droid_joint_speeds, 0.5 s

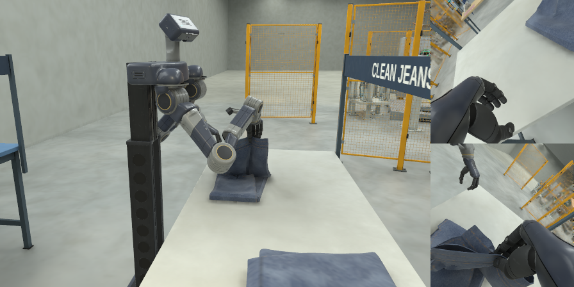R joints 21 51 -62 105 74 -76 -24, 372 77 232, 0 21 -98, 0 98 21, 1, tips 15 35 125, 21 52 126, 3 52 127, -13 47 122, -28 49 109. L joints -9 -40 87 108 75 -86 -63, 129 467 87, 0 -1 -100, -100 0 0, 37, tips 15 -21 124, 21 -73 126, 4 -73 126, -12 -73 122, -28 -75 109. Torso joints 626. Base. Camera 443 -1531 616, -14 96 -25, 99 15 0

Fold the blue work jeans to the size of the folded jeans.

[0.46, -0.39, -0.04, 0.10, 0.13, -0.01, -0.48, 1.00, 0.000, 0.000, 0.000, 0.000, 0.000, 0.000, 0.000, 0.000, 0.000, 0.000, 0.000, 0.000, 0.000, 0.000, 0.000, 0.00, 0.00, 0.00, 0.00, 0.00, 0.00, 0.00, 0.61, 0.000, 0.000, 0.000, 0.000, 0.000, 0.000, 0.000, 0.000, 0.000, 0.000, 0.000, 0.000, 0.000, 0.000, 0.000, 0.000, 0.000, -0.001, 0.000]
